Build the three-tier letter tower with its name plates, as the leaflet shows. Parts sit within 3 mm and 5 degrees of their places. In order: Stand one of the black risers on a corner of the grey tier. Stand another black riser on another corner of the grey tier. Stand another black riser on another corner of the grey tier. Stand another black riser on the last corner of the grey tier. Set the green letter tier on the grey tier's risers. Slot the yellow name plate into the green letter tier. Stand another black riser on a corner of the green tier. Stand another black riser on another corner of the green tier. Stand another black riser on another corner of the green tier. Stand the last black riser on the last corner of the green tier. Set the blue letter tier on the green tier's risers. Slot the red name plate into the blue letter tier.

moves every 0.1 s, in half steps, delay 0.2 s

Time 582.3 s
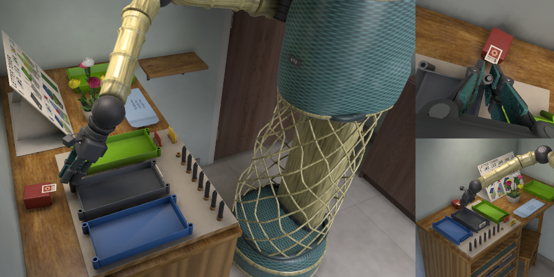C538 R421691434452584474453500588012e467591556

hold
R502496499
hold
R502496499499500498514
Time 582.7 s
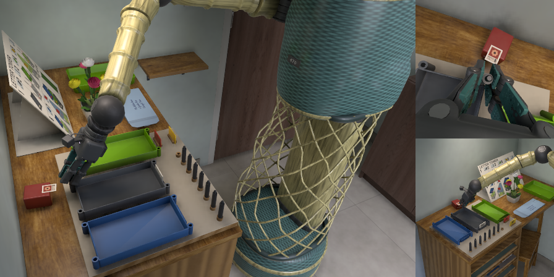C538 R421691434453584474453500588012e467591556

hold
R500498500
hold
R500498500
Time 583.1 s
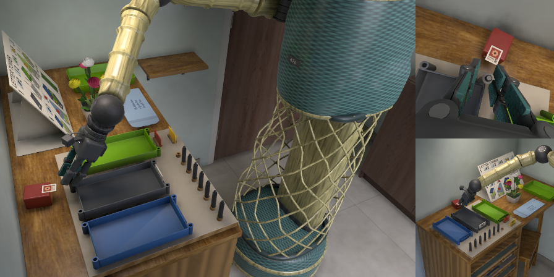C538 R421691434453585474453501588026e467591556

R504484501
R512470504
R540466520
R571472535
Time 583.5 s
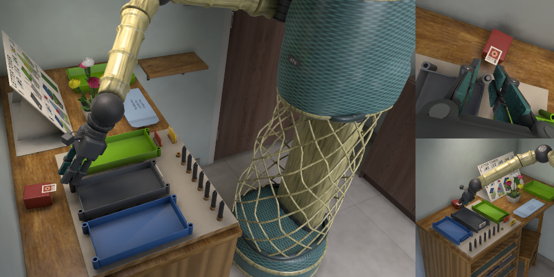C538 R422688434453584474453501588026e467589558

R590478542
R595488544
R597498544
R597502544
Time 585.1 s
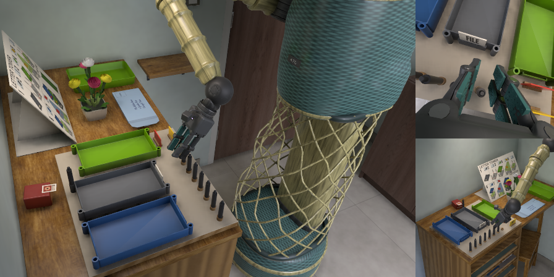C538 R498691471452584475453500588026e467575567

R501518502
hold
hold
hold
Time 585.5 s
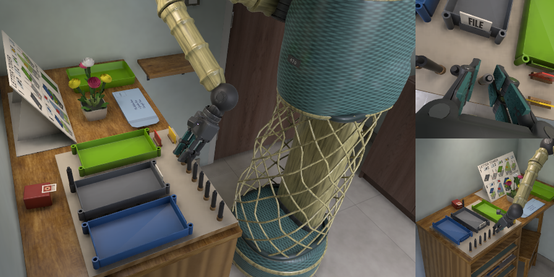C538 R500696472452584475453500589026e467578565

R501500497500500500473
hold
R500500500
hold
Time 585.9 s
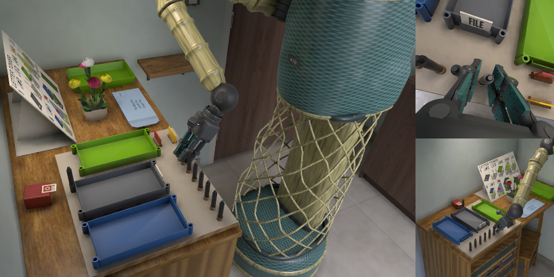C538 R500696472452584475454500589013e467578565

R500496500
R500482500
R496464495
R477448476
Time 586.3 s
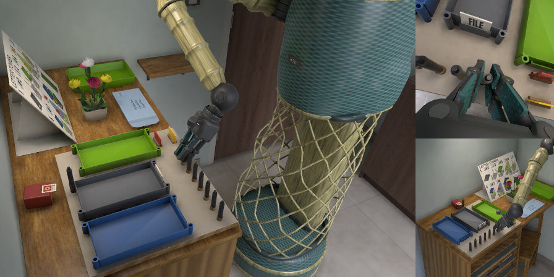C538 R500694472452584475453500588012e467577565

R455440454
R437450439
R426464430
R420476425
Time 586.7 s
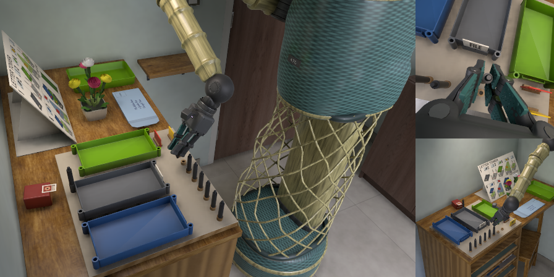C538 R491683463452584475454499589012e469570567

R422482425
R422486425
R422492423
R420496423
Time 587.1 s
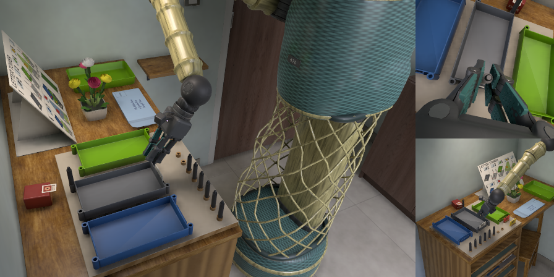C538 R474679447452584476454499589012e470571562

R420498423
R420500425
R422504425
R422508425
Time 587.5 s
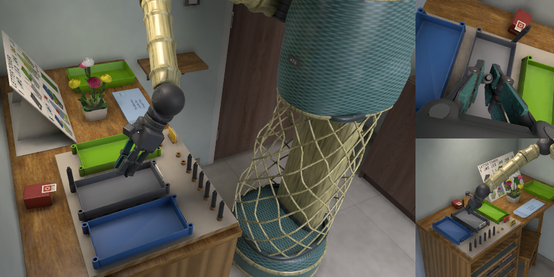C538 R456679430452585476454499589012e472577552

R422514425
R429522431
R438528440
R460530463
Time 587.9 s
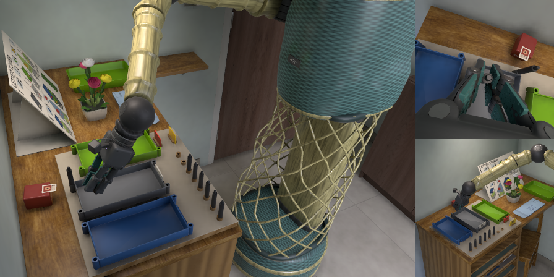C538 R440682414453585476454500589012e476588540

R484528482
R499516496
hold
hold
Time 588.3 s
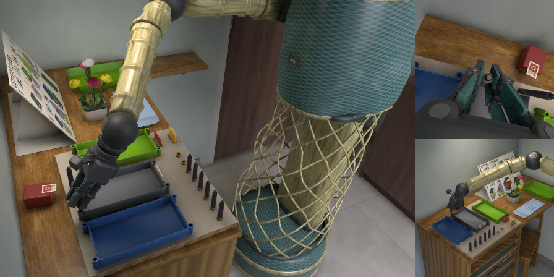C538 R434687409452584475453500589012e478595535

R500500500
R500502500
R500504500498500501500
R501508502
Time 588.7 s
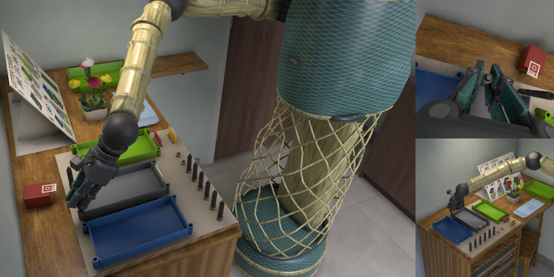C538 R434687409452584475453500588012e478595535

R501514502497500499500
R500518500
R500518500
R502522499
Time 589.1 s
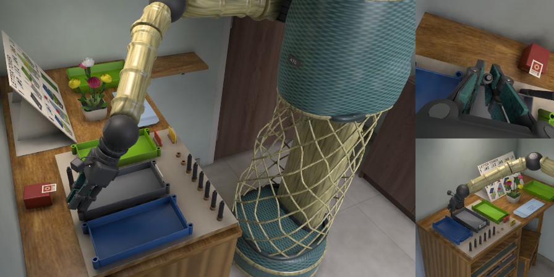C538 R434690409452584474454501589012e477596535

R501532497
R501536497
hold
R500522500
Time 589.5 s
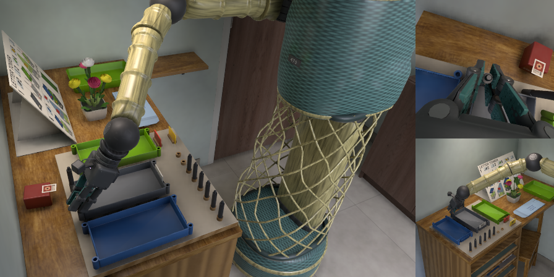C538 R434691409452583473454502589012e478598535

R500510500
R500498500
R501496497
hold
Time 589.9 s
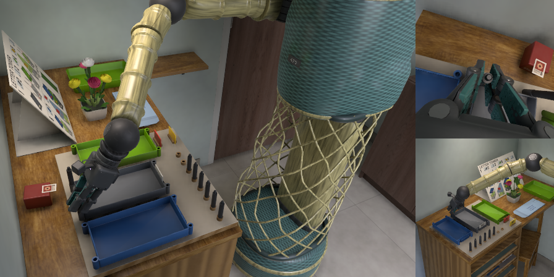C538 R434691409452584474453501589012e477597535

R502496499
hold
hold
hold
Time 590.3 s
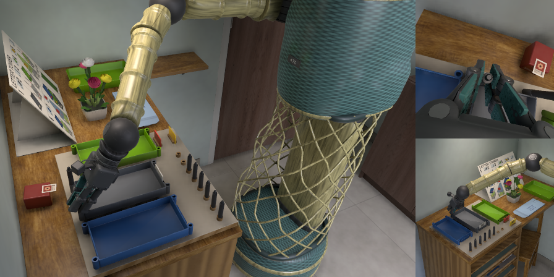C538 R434691409453584474453501589012e478597535

hold
R502498499500498500514
R500498500
hold
hold
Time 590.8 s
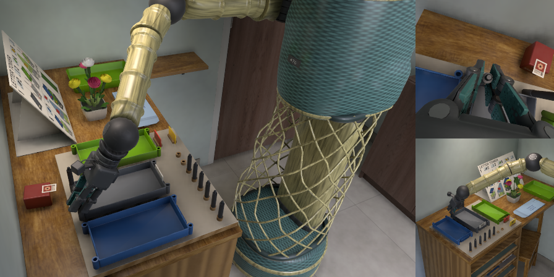C538 R434691409453584473453502588026e477597535

R502498499
R502484499
R506466504
R525446519
R547436535
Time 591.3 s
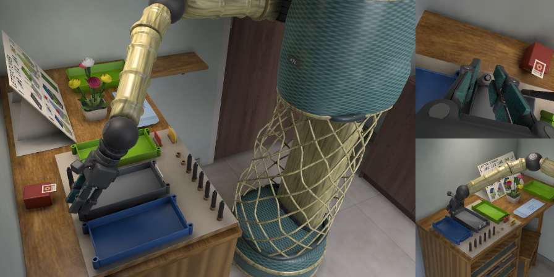C538 R434688409453584473453501588026e477595536

R565442550502502499500
R578458558
R583474561503500497500
R586484562503500495500
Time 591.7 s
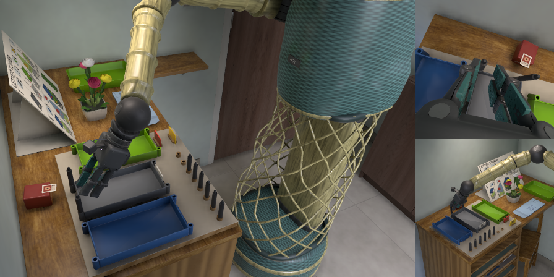C538 R445676417452584474453501588026e474580546

R585490566504500494500
R587496566504500494500
R587502564e492478534
R587506564505500496500
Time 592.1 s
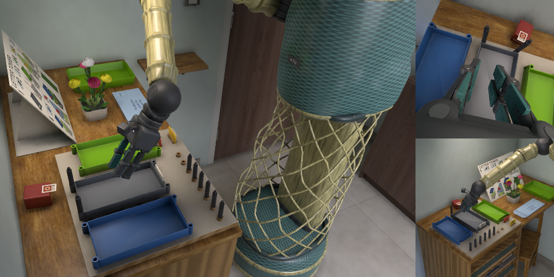C538 R464673431454585475453501588026e473571555

R587510564504500494500
R589516565
R585522565503502497500
R584528563505500496500
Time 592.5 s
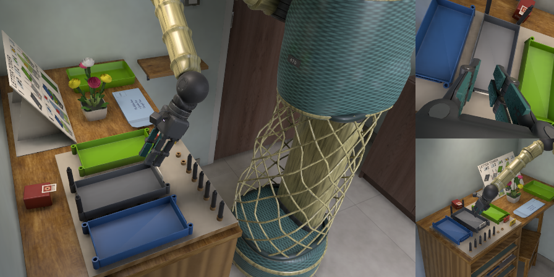C538 R482674446456587476453501588026e472567561

R581538560
R573552556503500497500
R548568537
R523576518
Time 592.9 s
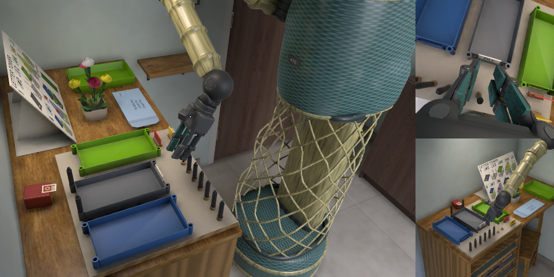C538 R500681459458588477453500588026e471568561

R508564506
R503540501
R502516499
hold
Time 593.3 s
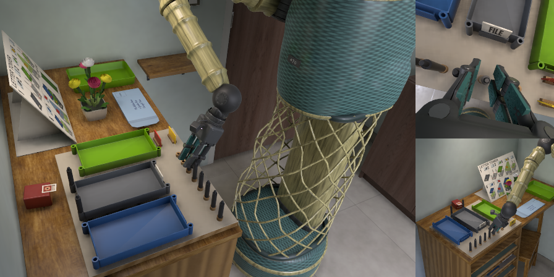C538 R505695463458588478453500588026e470576557

R500500500
hold
R500500500500500500473
hold
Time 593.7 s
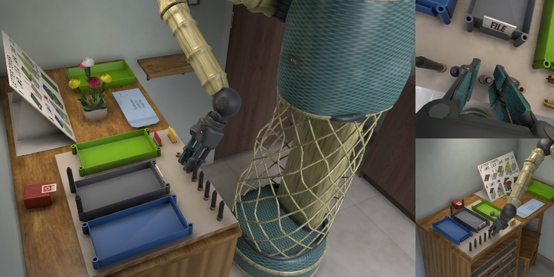C538 R505696463458588478453500588026e470577557

hold
hold
R500498500
R500484500
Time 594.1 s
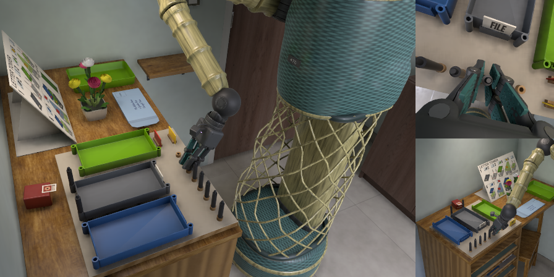C538 R505696463458588478453500588012e470577557

R496464501
R473446501
R444436502
R417446502
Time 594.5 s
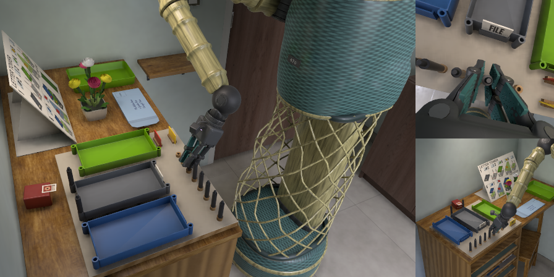C538 R504691463458588478453500588012e470572560

R403466505
R406492504
R418514502
R452528501
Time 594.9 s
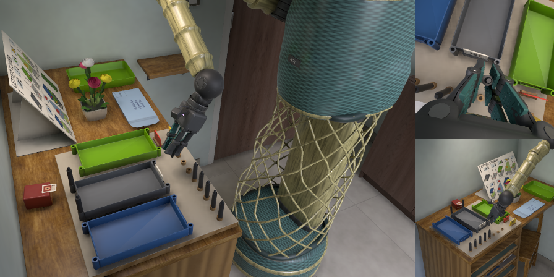C538 R485681464459588478453500588012e468568572

R481528500
R497516499
hold
hold
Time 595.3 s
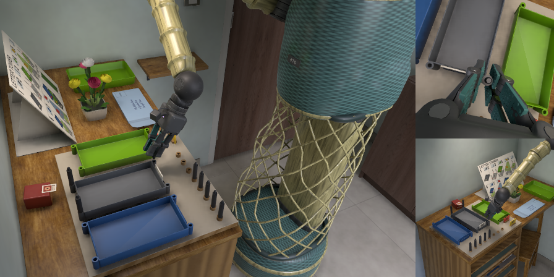C538 R476687464459588478453500588012e466572573

hold
R502504499
R502508499
R502512499498502501500
